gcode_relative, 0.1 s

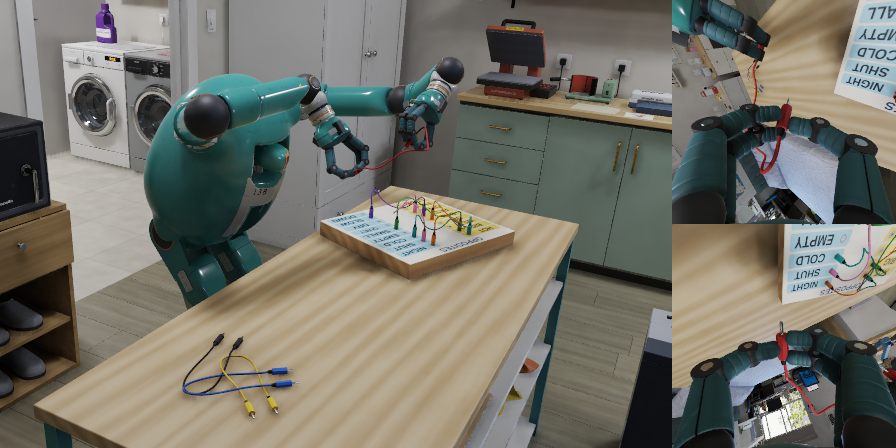R 492 -140 244, 59 10 -80, 25 92 30, 4, tips 0 -12 129, 12 9 130, -12 9 130. L 578 -35 316, -7 -73 -67, 31 63 -72, 3, tips 0 12 129, 12 -10 132, -12 -5 131. Base. Camera 1202 -1532 705, -45 82 -35, 87 50 6

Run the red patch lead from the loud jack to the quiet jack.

T1 G91 G1 X1.5 Y7.6 Z-7.5 A-4.7 B-0.5 C-1.6 S0.0
T2 G91 G1 X0.0 Y0.0 Z0.0 A0.0 B0.0 C0.0 S0.0
